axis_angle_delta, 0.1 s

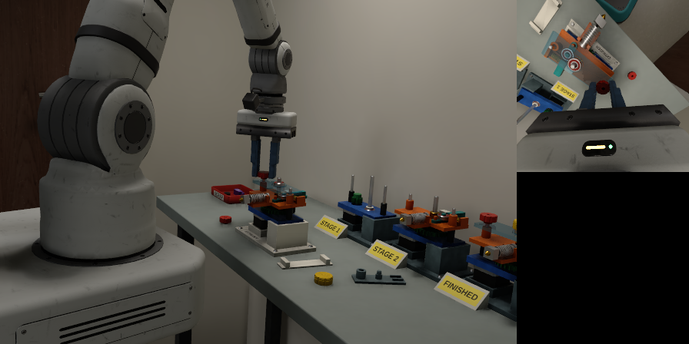R 482 164 129, -1 -1 -100, -55 84 0, 24. Base. Camera -233 -660 349, 63 75 -20, 77 -64 5

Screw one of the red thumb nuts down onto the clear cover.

position: 0.0 0.1 0.0; gripper: 3.9
